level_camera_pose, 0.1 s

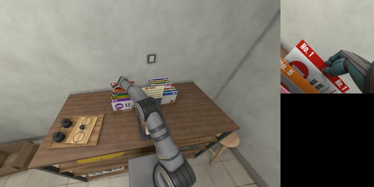R -159 503 694, -6 92 38, -15 -39 91, 0, tips 12 37 104, 18 44 105, 2 45 105. Base. Camera 695, 0 67 74, 100 0 0
R460626424494592538485461591000t500500500i500500500m500500500 B500500500

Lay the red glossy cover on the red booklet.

R460609419495592539488460591000t507535475i498476485m502486492
